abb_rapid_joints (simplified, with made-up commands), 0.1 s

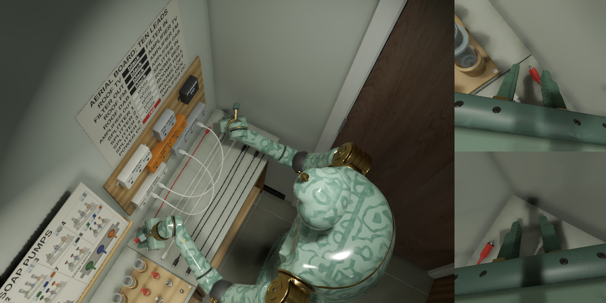R joints 33 9 -8 89 8 -98 83, 615 -355 45, 51 -49 -71, -74 -68 -6, 29. L joints 42 14 -25 86 19 -102 94, 646 285 66, 57 42 -70, 65 -76 7, 34. Torso joints 272. Base. Camera 171 392 1593, 22 -36 -91, -87 -49 -2
T_ROB_R: MoveAbsJ [33.4,9.1,-7.8,89.2,7.7,-97.5,82.9], v10, fine, tool0;
T_ROB_R: g_MoveTo 29.3;
T_ROB_L: MoveAbsJ [41.8,13.9,-25.5,86.2,18.7,-102.3,94.4], v10, fine, tool0;
T_ROB_L: g_MoveTo 34.2;
Set_torso [271.8];
Set_base [0.0,0.0,0.0];

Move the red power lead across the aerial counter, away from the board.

T_ROB_R: MoveAbsJ [38.5,4.4,-9.4,79.5,1.1,-97.8,89.5], v400, fine, tool0;
T_ROB_L: MoveAbsJ [44.5,11.4,-26.1,78.7,15.3,-101.2,97.6], v300, fine, tool0;
Set_base [0.2,0.0,0.0];
